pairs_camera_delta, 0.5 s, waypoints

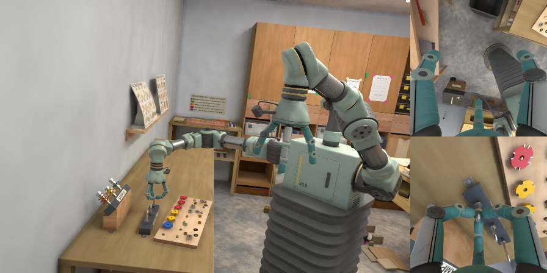R -240 293 1499, -10 97 22, 48 24 -85, 15, tips 0 -16 132, 13 8 132, -13 7 131. L 197 55 800, -10 97 22, -69 -23 69, 142, tips 0 82 147, 71 -41 147, -71 -41 147. Base. Camera 711, 10 -97 -22

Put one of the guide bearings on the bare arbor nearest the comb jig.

R: position x=-2 y=+15 z=+3 grip=-14 thumb thumb_x=+0 thumb_y=+9 thumb_z=-6 index index_x=-11 index_y=-9 index_z=-9 middle middle_x=+10 middle_y=-6 middle_z=-7 | L: position x=+0 y=+0 z=+0 | base forward=+0 left=+0 turn_left=+0.0
